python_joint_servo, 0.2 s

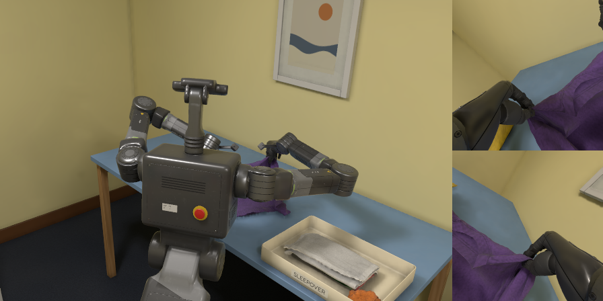R joints 84 54 -76 106 54 -45 36, 599 -171 919, 31 15 -94, 85 41 34, 0, tips 14 43 124, 22 51 126, 8 52 128, -12 47 122, -28 49 109. L joints 115 21 -111 121 45 -94 118, 504 63 919, 33 8 -94, -91 -23 -34, 0, tips 17 -42 125, 23 -53 126, 8 -50 126, -13 -47 122, -28 -49 109. Torso joints 210. Base. Camera -1161 -408 1721, 89 22 -40, 26 -97 3
right.servo_j([1.466, 0.942, -1.319, 1.852, 0.939, -0.789, 0.630])
right.gripper.move(0.000)
right.move_thumb(0.014, 0.043, 0.124)
right.move_index(0.022, 0.051, 0.126)
right.move_middle(0.008, 0.052, 0.128)
right.move_ring(-0.012, 0.047, 0.122)
right.move_little(-0.028, 0.049, 0.109)
left.servo_j([2.007, 0.363, -1.940, 2.106, 0.789, -1.642, 2.059])
left.gripper.move(0.000)
left.move_thumb(0.017, -0.042, 0.125)
left.move_index(0.023, -0.053, 0.126)
left.move_middle(0.008, -0.050, 0.126)
left.move_ring(-0.013, -0.047, 0.122)
left.move_little(-0.028, -0.049, 0.109)
torso.move(0.210)
base.move(0.000, 0.000, 0.000)

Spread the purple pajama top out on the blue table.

right.servo_j([1.472, 0.873, -1.338, 1.755, 0.977, -0.801, 0.580])
right.move_thumb(0.019, 0.074, 0.109)
right.move_index(0.019, 0.032, 0.117)
right.move_middle(0.005, 0.039, 0.120)
right.move_ring(-0.012, 0.048, 0.122)
right.move_little(-0.028, 0.048, 0.109)
left.servo_j([1.976, 0.392, -1.948, 2.044, 0.786, -1.566, 2.004])
left.move_thumb(0.019, -0.076, 0.108)
left.move_index(0.019, -0.034, 0.118)
left.move_middle(0.005, -0.038, 0.120)
